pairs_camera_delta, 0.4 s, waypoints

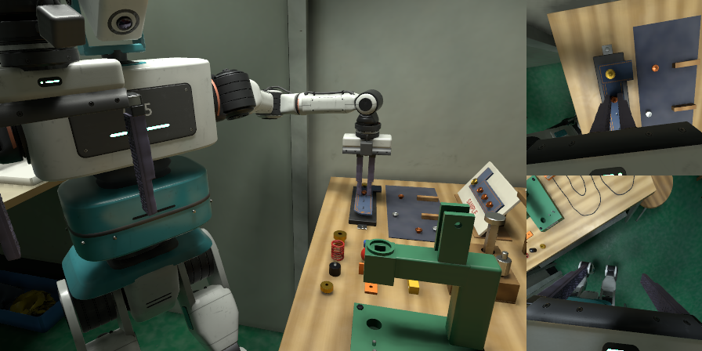R -195 51 387, 6 93 37, -81 26 -53, 128. L 298 44 1038, 5 93 37, 96 6 -29, 16. Base. Camera 485, -5 -93 -37

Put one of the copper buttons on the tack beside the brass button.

R: position x=+0 y=+0 z=+0 | L: position x=+0 y=+1 z=+0 grip=+15 | base forward=+0 left=+0 turn_left=+0.0
